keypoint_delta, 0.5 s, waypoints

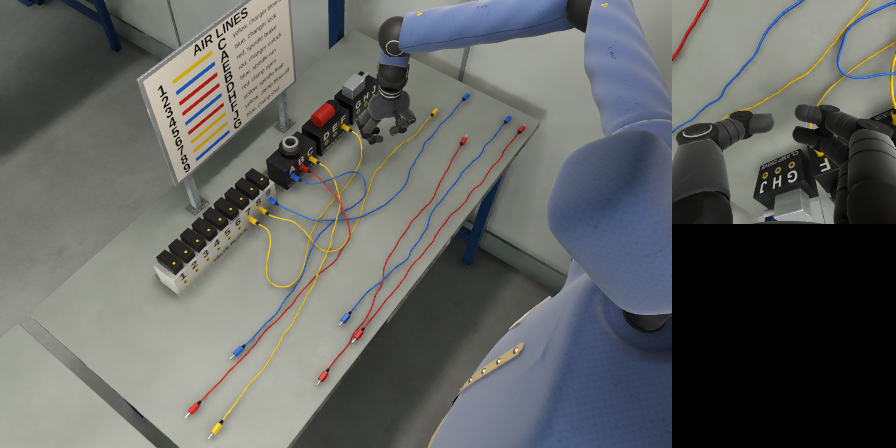R 137 1281 1156, 0 100 8, -96 2 -28, 23, tips 0 -23 159, 15 22 160, -15 22 160. Base. Camera 2230, 0 83 56, 100 0 0

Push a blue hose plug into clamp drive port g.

R629499620509502464500501513t500500500i500500500m500501500 B500500500
